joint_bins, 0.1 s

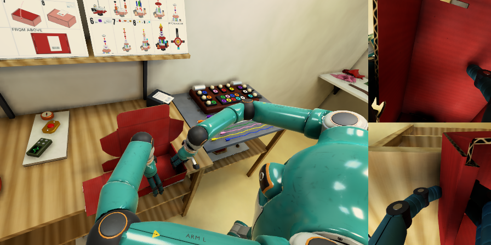R joints 82 27 -70 96 57 -93 13, 466 -2 31, 20 -8 -98, 35 94 0, 6, tips 0 8 141, 12 32 145, -12 31 146. L joints 86 52 -79 87 91 -77 -137, 500 165 27, -12 -5 -99, 98 -18 -11, 102, tips 0 60 145, 12 -56 146, -12 -63 147. Torso joints 444. Base. Camera 237 421 701, 39 -64 -66, -76 -63 15

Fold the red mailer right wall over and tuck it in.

127 128 128 127 128 129 128 13 128 127 128 128 128 128 128 128 128 133 133 133 134 133 121 131 181 128 128 128 128 132 128 128 128 128 128 128 128 128
